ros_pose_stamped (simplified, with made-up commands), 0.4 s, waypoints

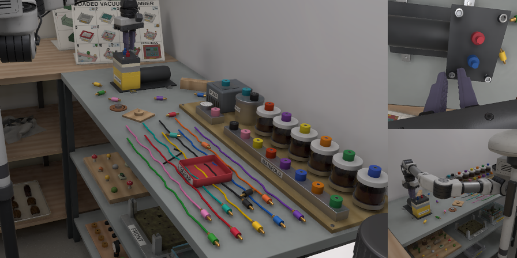R 752 268 147, 0 0 -100, -98 -18 0, 16. Base. Camera -174 -1436 680, 54 73 -41, 82 -58 5
pose: {position: {x: 0.7521, y: 0.2681, z: 0.1467}, orientation: {x: -0.768, y: 0.640, z: 0.000, w: 0.000}}
gripper: {position: 0.0163}
base: {forward: 0.0000, left: 0.0000, turn_left: 0.000}

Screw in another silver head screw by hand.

pose: {position: {x: 0.7521, y: 0.2681, z: 0.1507}, orientation: {x: -0.963, y: 0.269, z: 0.001, w: 0.000}}
base: {forward: 0.0004, left: -0.0001, turn_left: 0.000}
